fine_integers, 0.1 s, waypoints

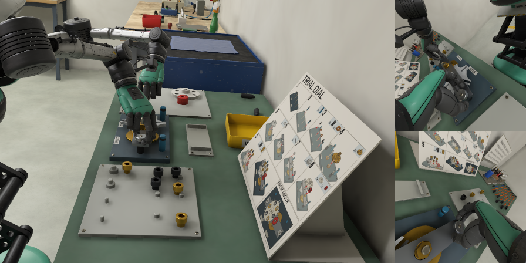R 548 -83 55, 1 1 -100, 58 -81 0, 33, tips 17 22 124, 25 70 125, 7 71 125, -10 42 56, -22 42 51. L 549 173 56, -1 0 -100, 21 98 0, 33, tips 16 -22 125, 24 -71 126, 6 -71 126, -10 -41 59, -22 -41 53. Base. Camera 576 -1062 505, 11 91 -40, 99 -8 9
54829,-8294,5454,-29854,-9549,-151,3275,1684,2239,12450,2481,6960,12531,681,7068,12528,-973,4194,5619,-2207,4171,5101,54903,17262,5600,-3344,-31164,9,3347,1598,-2233,12465,2385,-7103,12562,610,-7056,12555,-1001,-4114,5906,-2192,-4060,5343,0,0,0

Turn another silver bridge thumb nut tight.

54655,-8257,5396,-25269,-18404,-135,3448,1649,2145,12457,2479,6999,12529,677,7010,12528,-973,4094,5819,-2134,4076,5208,54886,17079,5605,6737,-30636,-15,3426,1589,-2156,12465,2384,-7151,12562,607,-7003,12551,-1001,-4024,6421,-2181,-4005,5657,-5,-16,4
